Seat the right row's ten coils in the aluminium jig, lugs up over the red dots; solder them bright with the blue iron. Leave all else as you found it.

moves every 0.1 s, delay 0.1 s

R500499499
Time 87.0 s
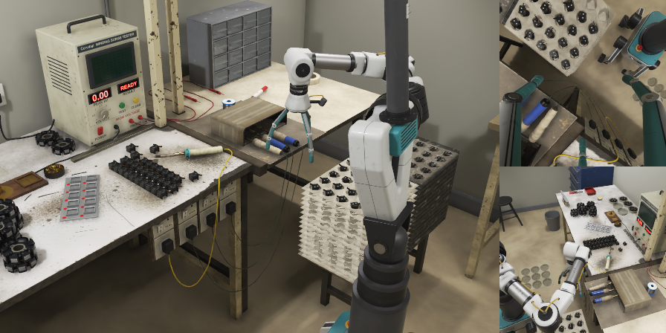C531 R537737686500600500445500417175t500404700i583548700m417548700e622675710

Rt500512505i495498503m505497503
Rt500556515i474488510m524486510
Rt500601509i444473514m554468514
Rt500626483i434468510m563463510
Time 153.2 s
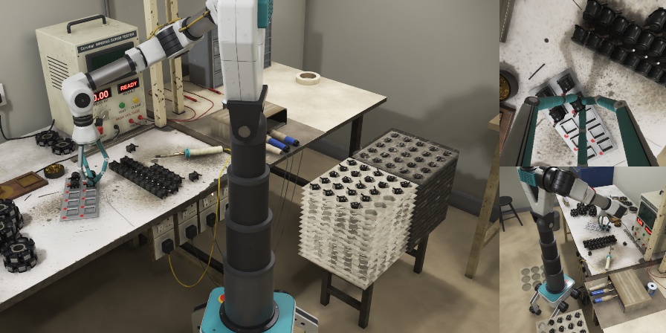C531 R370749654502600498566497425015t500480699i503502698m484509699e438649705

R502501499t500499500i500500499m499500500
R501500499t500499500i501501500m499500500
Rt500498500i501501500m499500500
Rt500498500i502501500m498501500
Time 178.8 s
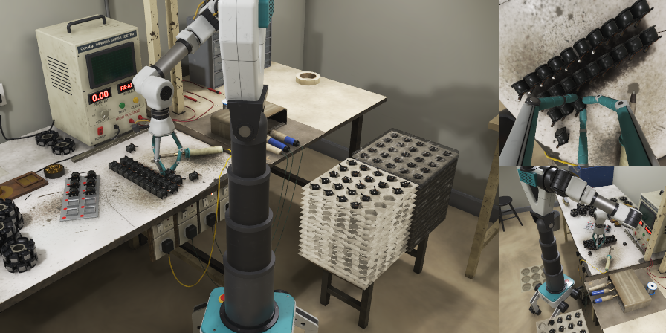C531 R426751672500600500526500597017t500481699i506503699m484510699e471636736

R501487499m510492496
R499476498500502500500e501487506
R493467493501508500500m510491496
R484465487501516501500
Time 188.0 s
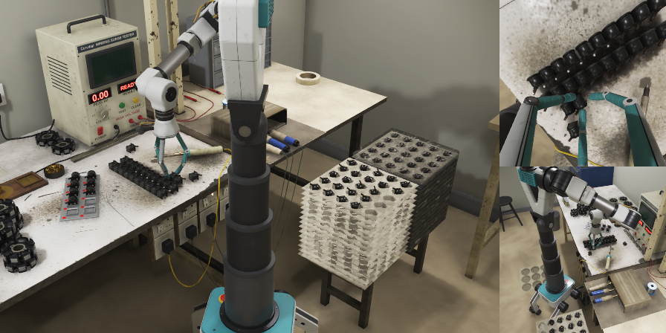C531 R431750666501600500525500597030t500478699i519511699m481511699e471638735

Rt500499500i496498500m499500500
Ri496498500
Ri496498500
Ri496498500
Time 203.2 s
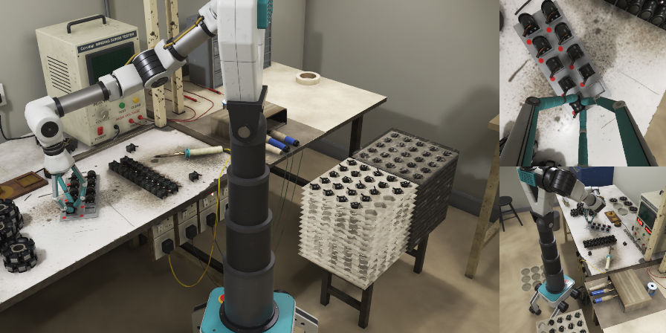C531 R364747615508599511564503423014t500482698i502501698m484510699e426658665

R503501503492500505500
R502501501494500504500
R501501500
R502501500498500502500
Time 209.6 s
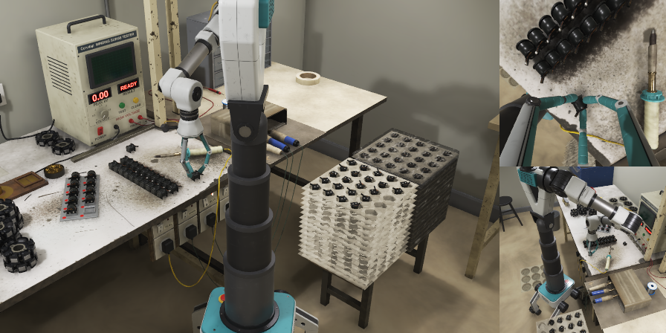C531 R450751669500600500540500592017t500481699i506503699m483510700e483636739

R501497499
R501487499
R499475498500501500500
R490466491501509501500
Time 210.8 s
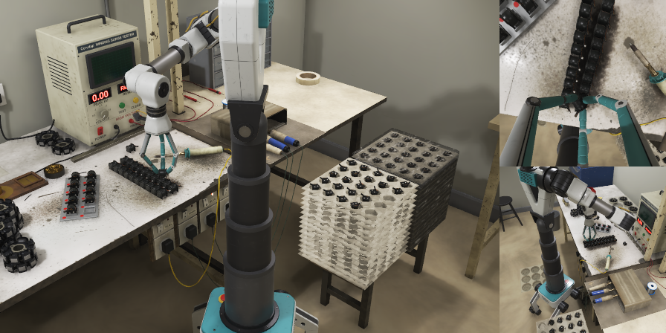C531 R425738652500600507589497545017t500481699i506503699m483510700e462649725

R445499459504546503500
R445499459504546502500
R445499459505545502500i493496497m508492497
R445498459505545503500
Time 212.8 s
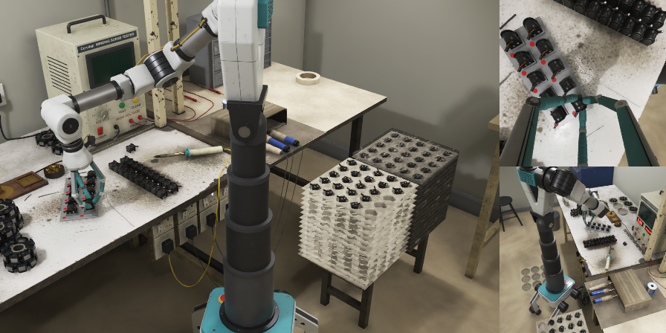C531 R377746619509599513566504425016t500482699i505503699m483510700e431661674

R500502498497499502500
R502501500494500504500
R503501503492500505500
R504501504491500506500
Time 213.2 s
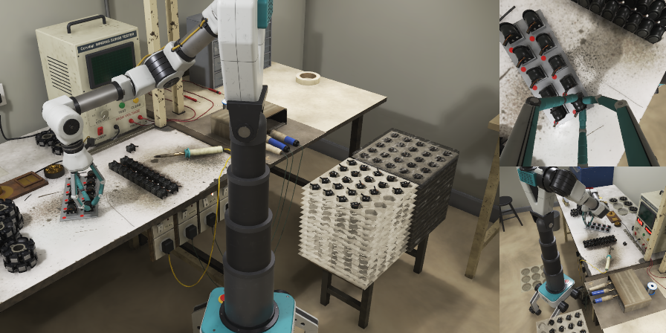C531 R376747618507599510567503426016t500482699i505503699m483510700e432662675

R503501503493500505500
R503501502495500504500
hold
R502501500498500501500
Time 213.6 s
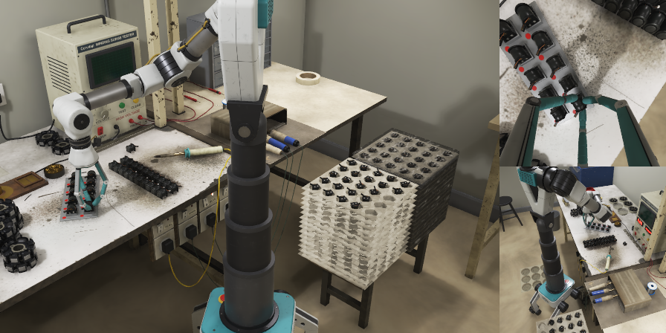C531 R377748619501600501567500426016t500482699i505503699m483510700e437664682

R501500499498500501500
R501501500t500508498i493495497m510492497
R501500500499500501500t500503499i498498499m503497499
R501501500t500499500i501500500m499500500
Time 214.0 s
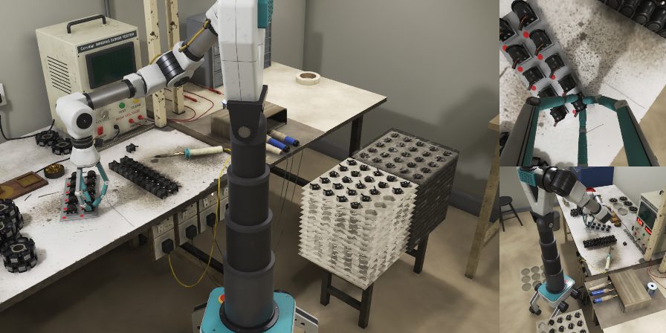C531 R377749619500600498567499426017t500481699i505503699m483510700e439665684

R501500499t500499500i501501500m499501500
Rt500498500i501501500m499501500
Rt500498500i502501500m498501500
Rt500495500i506504500m496502500
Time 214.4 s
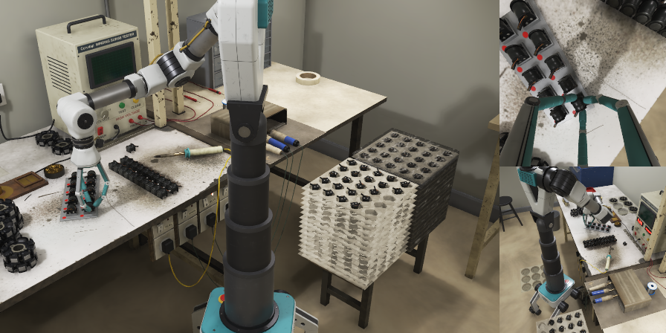C531 R377749619499600498567499426021t500479699i507504699m481511700e439665684

Rt500494500i512507500
Rt500497500i512507500m499501499
R501497499t500501500i508505500
R501487499t500501500
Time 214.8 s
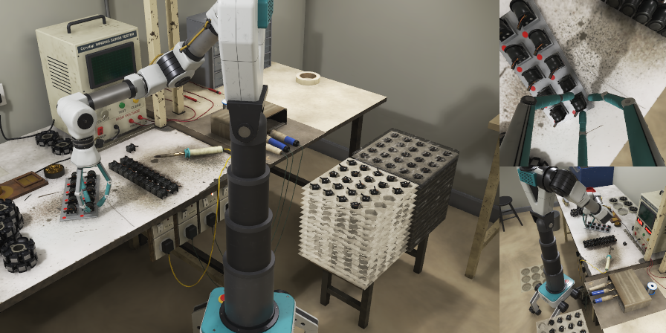C531 R377749619499600498567499426036t500473699i518511699m478513700e439665684

R501474502t500499500i503502500m499501500
R502465515500503500500
R504463531500505500500
R507469549501509499500
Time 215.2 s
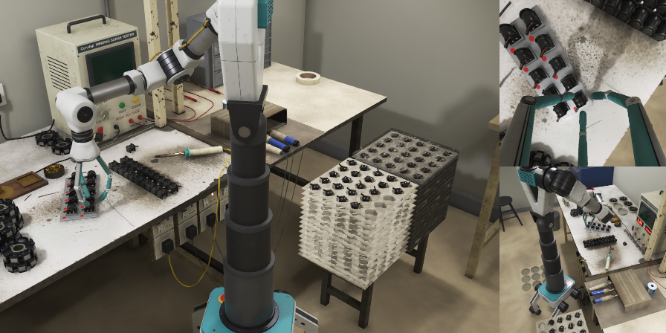C531 R377742620499600498566499425040t500473699i523514699m477513699e439663687

R508476559501510499500
R509482565501511499500
R509485566500511499500
R509485567500512499500
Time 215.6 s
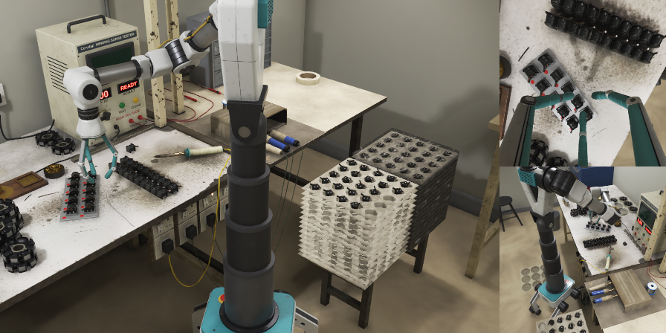C531 R379733639499600499558500418041t500473699i523514699m477514699e444659702

R508485566501512499500
R508484564501512500500
R508486560501510500500
R507488549501508500500
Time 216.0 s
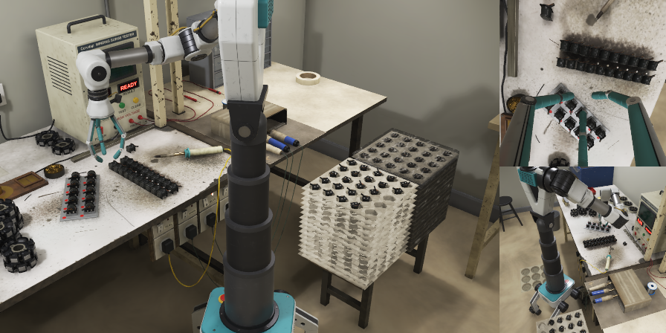C531 R382729662500600499546499411041t500473699i523514699m477514699e454654716

R505491536501506499500
R503494519
hold
R501498501
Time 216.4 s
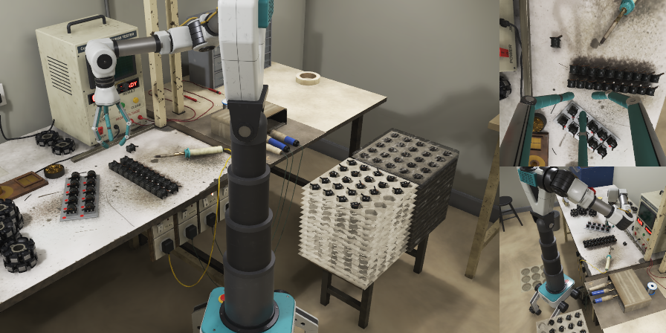C531 R384726676500600500538500408041t500473699i523514699m477514699e460650723

hold
hold
hold
B495501493
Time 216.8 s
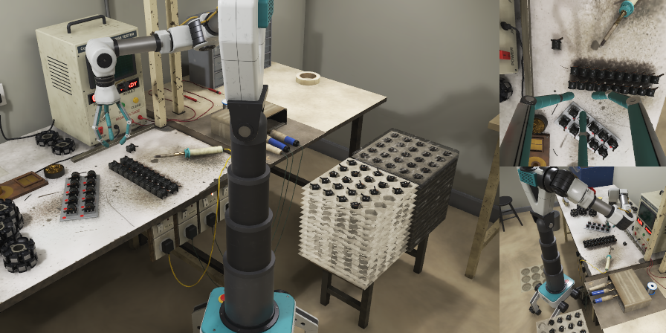C531 R384725677500600500538500407041t500473699i523514699m477514699e460649723

B486503481
B475506467
B466509454
B457512442
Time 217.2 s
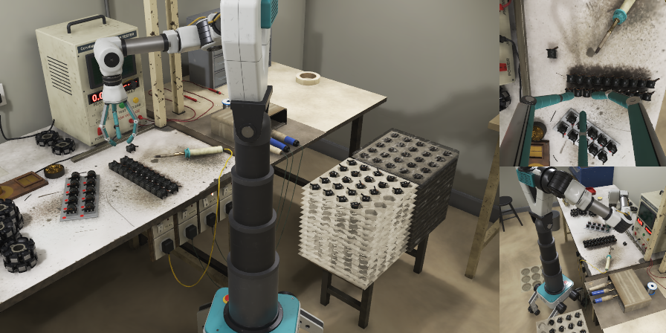C531 R393726681501600500533500406041t500473699i523514699m477514699e471649723

B451514433
B446515427
B444516423
B443517421
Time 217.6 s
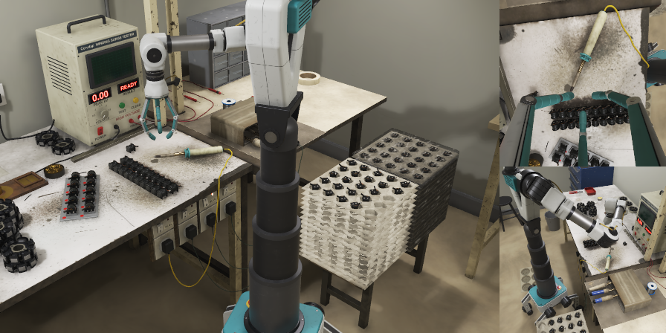C531 R427725690500600500516500401041t500473699i523514699m477514699e511649717

B444516422
B447515427
R499499498 B452513434
B458512443
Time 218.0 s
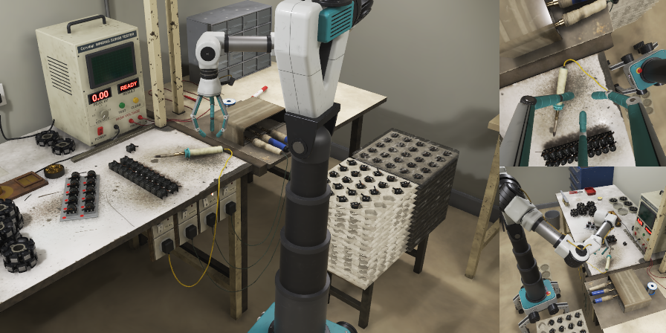C531 R470725692500600500493500400041t500473699i523514699m477514699e558649700

B466509454
B476506467
B487503481
hold
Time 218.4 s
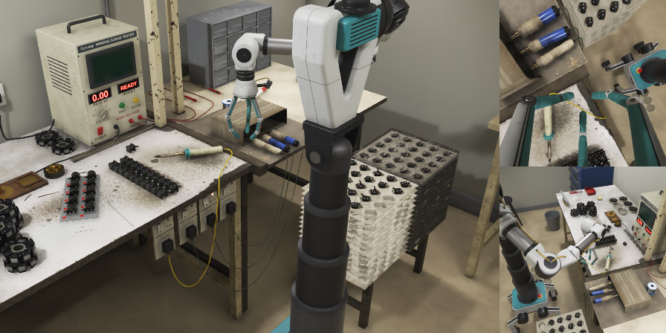C531 R496725687500600500480500402041t500473699i523514699m477514699e584649684

hold
hold
hold
hold
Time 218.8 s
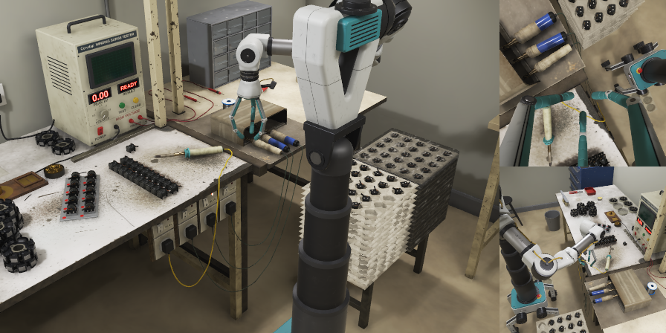C531 R498726688500600500478500402041t500473699i523514699m477514699e587649683

hold
hold
R505501504500504500500
R510503511500508500500
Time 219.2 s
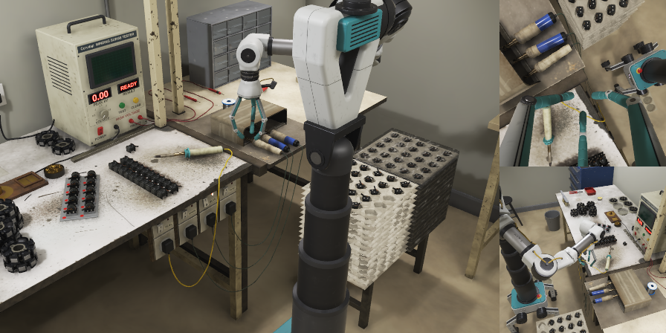C531 R498725688500600500478500402041t500473699i523514699m477514699e587649683

R519506522500514500500
R525509529500518500500
R529511534501522500500
R531512536501523500500
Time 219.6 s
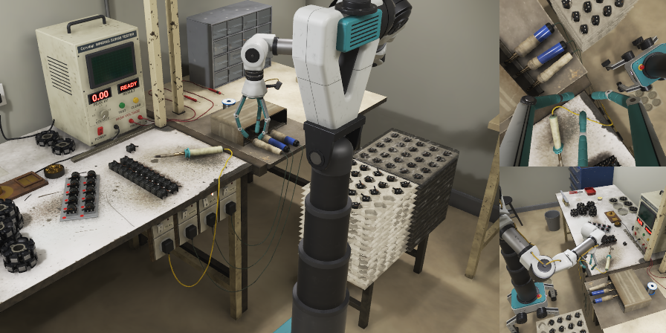C531 R503728694500600499466500406041t500473699i523514699m477514699e591649683

R531512537501524500500
R531512537500524500500
R530511536500523500500
R529510534501522500500
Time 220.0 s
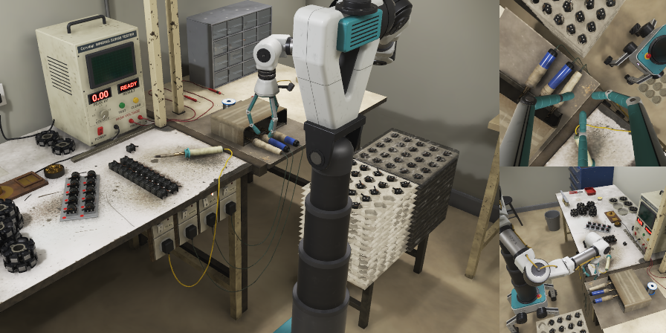C531 R514732707500600500441500419041t500473699i523514699m477514699e598647682

R524508528501518500500
R517506519501513500500
R509503511500508500500
R504501504
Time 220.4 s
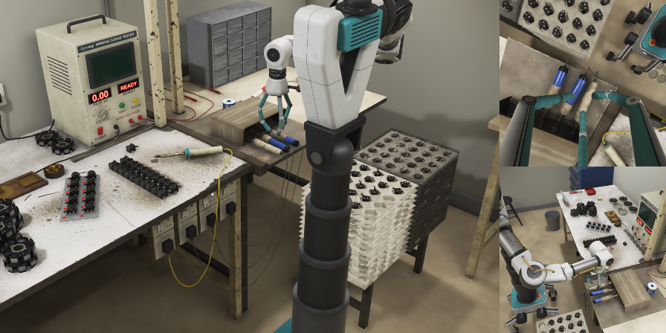C531 R522736717500600500424500435041t500473699i523514699m477514699e602646682

hold
hold
R495505505501498500500
R489513511501496500500
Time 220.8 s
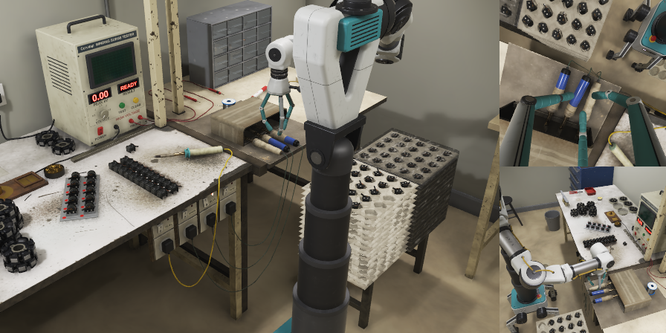C531 R523736719500600500422500437041t500473699i523514699m477514699e603646682

R485523516500495500500
R485528516500496500500
R491529511
R495526505
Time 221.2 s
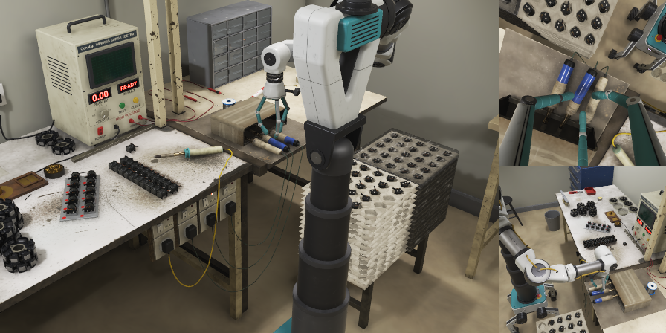C531 R519743724500600499425500434041t500473699i523514699m477514699e595649682

R499523500501499500500
R500519499
R500512499
R500505499
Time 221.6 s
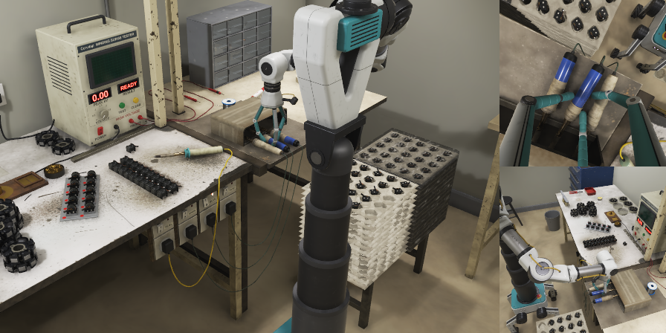C531 R518752725500600500426500433041t500473699i523514699m477514699e591652680

hold
Rt500502500i498499500m502498500
Rt500504500i497498500m503497500
Rt500504500i497498500m504498500
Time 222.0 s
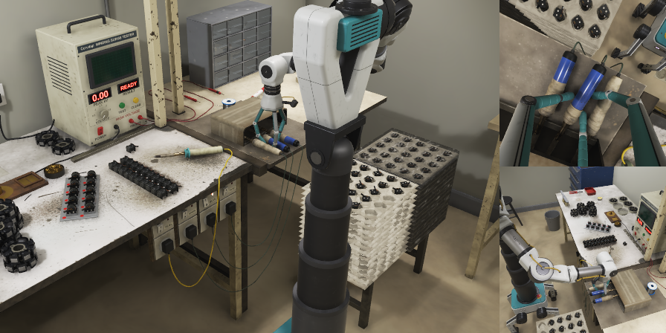C531 R518754725500600500426500433040t500474699i523513699m478513699e590653680

Rt500499500i497498500m504498500
Ri496498500m504497500
Ri496498500m504497500
Ri496498500m504497500
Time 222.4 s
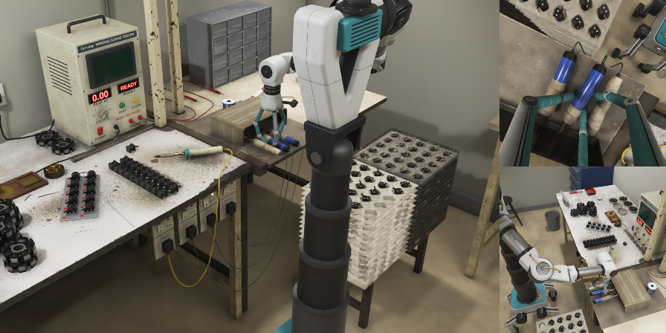C531 R518754725500600500426500433033t500474699i519511699m482511699e590653680

Ri496497500m504497500
Rm504497500
Ri496497500m505497500
Rt500501500i496497500m505497500
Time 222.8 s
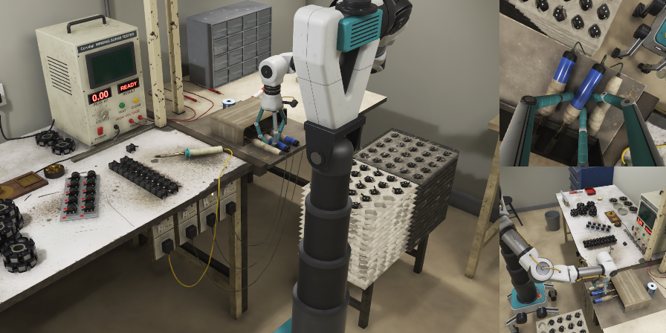C531 R518754725500600500426500433028t500473699i515509699m486509700e590653680

Rt500501500i496497500m505496499
Rt500501500i495497500m506496499
Rt500501500i495496500
Ri495496500m505496500
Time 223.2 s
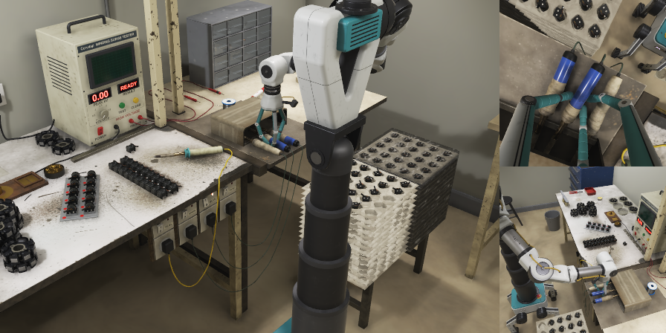C531 R518754725500600500426500433023t500472700i511507700m490507700e590653680

Ri494496499m505496499
Ri494496499m506495499
Rt500509498i490493496m510493496
Rt500525492i474483485m527483485
